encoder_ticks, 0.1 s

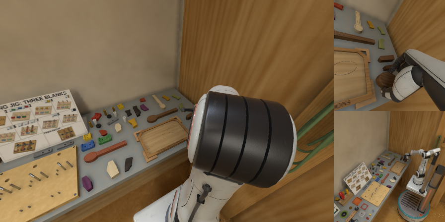R joints 46 -5 132 12 20 -28, 424 -325 63, -1 0 -100, 79 -62 -1, 30, tips 21 32 177, 22 103 178, 9 64 89, -14 62 79, -31 59 72. Torso joints 469. Base. Camera 14 115 672, 66 -36 -66, -48 -88 0
2577,1993,3551,2182,2274,1732,30,21,32,177,22,103,178,9,64,89,-14,62,79,-31,59,72,469,0,0,2048

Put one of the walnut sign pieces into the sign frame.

2541,1985,3559,1974,2260,2011,15,22,43,175,23,92,176,9,64,89,-14,61,79,-30,59,72,469,0,0,2048
